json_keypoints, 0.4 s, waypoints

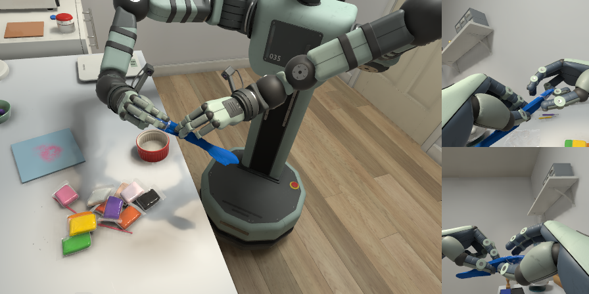R 587 -135 257, 5 98 -19, 74 9 67, 21, tips 12 23 104, 20 56 105, 5 56 105, -8 34 55. L 585 -98 249, 50 -62 -60, -78 -3 -62, 0, tips 13 -31 105, 19 -43 106, 5 -41 106, -8 -35 48. Camera 950 95 623, -68 -21 -70, -40 91 11
{"right": {"points": [580.5, -252.8, 279.7, 572.0, -137.0, 243.4, 602.0, -133.4, 270.5], "thumb": [12.4, 22.8, 104.3], "index": [20.0, 55.8, 105.3], "middle": [5.1, 56.2, 104.7], "ring": [-8.2, 33.6, 55.4]}, "left": {"points": [524.8, -23.5, 321.0, 577.4, -98.5, 242.9, 593.0, -97.8, 255.4], "thumb": [12.9, -31.0, 105.0], "index": [19.2, -42.9, 105.6], "middle": [5.4, -40.6, 105.8], "ring": [-8.2, -34.7, 48.1]}}

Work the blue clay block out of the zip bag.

{"right": {"points": [580.8, -250.6, 277.4, 574.0, -134.9, 241.2, 600.6, -131.2, 267.5], "thumb": [12.8, 25.6, 103.8], "index": [20.3, 54.8, 105.1], "middle": [5.4, 55.3, 104.9], "ring": [-8.2, 33.9, 54.8]}, "left": {"points": [524.8, -23.5, 321.2, 577.5, -98.5, 243.2, 593.1, -97.9, 255.7], "thumb": [15.4, -58.5, 91.7], "index": [16.3, -29.9, 99.5], "middle": [3.5, -27.6, 98.1], "ring": [-8.2, -36.2, 46.6]}}
